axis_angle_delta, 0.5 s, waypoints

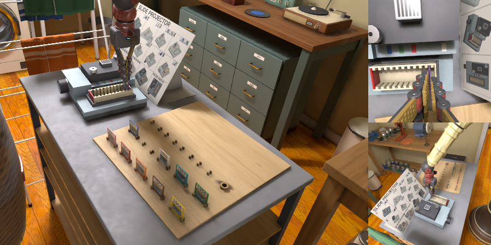R 588 399 119, 1 0 -100, 100 6 1, 2. Base. Camera 226 -590 671, 44 69 -58, 87 -48 10

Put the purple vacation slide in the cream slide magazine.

position: -0.1 0.0 -1.1; rotation: -0.67 0.74 -0.01 0.1; gripper: 0.0
base: 0.0 0.0 0.0
